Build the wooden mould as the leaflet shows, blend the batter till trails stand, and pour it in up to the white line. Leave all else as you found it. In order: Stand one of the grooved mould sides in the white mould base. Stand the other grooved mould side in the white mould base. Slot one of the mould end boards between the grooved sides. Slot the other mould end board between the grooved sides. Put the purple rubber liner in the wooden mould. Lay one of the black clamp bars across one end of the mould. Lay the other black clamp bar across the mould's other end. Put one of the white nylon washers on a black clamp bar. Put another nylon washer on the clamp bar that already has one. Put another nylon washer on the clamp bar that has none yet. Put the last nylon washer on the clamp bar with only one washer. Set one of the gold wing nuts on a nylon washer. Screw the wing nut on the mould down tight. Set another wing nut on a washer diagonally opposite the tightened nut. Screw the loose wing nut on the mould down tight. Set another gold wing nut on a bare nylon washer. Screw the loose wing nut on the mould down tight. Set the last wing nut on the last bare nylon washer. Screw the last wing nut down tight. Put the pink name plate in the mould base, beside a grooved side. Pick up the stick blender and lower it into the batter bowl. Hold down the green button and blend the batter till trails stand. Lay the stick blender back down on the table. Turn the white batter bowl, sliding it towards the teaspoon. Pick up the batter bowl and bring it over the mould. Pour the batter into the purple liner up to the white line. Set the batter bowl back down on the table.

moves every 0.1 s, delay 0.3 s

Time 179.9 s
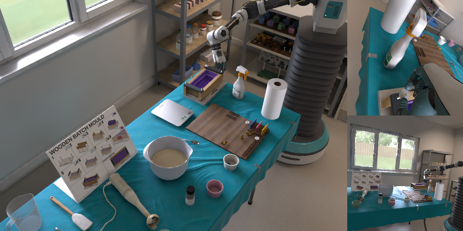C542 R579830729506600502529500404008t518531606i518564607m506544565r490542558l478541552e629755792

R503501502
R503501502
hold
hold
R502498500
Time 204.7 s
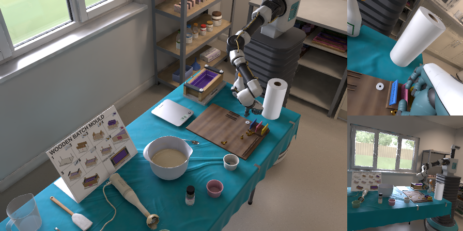C542 R608828614496600505582500557012t517528607i518566608m506543574r490541566l478539559e585748667

R500513512498486498500
R500516514497483498500
R501518514497482497500
R502518514497481497500
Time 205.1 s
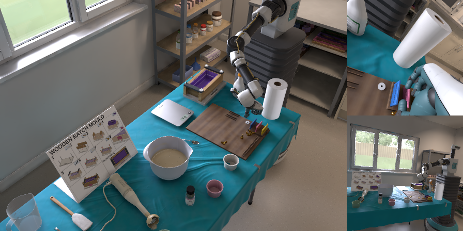C542 R608830615497600504577500564012t517528607i518566608m506543574r490541566l478539559e585750667

R503519514498481497500
R503518514498481497500
R503518514498481497500
R503518514498481497500
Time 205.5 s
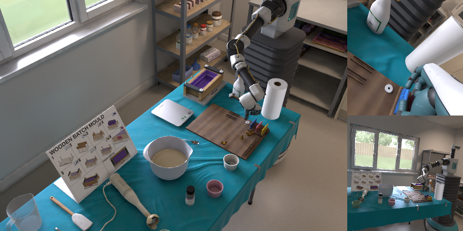C542 R608838620501600500559500581012t517528607i518566608m506543574r490541566l478539559e586756669

R504519513498481496500
R504517512499483497500
R504515510499485497500
R503511507499489498500
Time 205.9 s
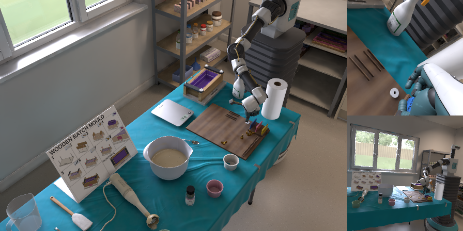C542 R609846625506600498537500593012t517528607i518566608m506543574r490541566l478539559e589763672

R502507505499494499500
hold
R500499502500499500500
hold
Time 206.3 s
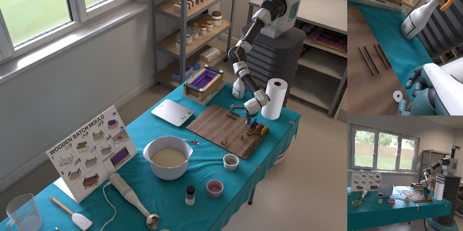C542 R611852628510599498519500598012t517528607i518566608m506543574r490541566l478539559e592770674

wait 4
R501498500
hold
hold
R501499501
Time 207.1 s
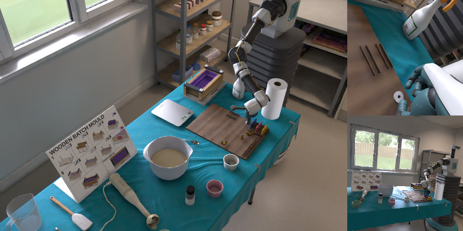C542 R611853628511599498517500598012t517528607i518566608m506543574r490541566l478539559e592771675

hold
hold
R501501501
R501504500
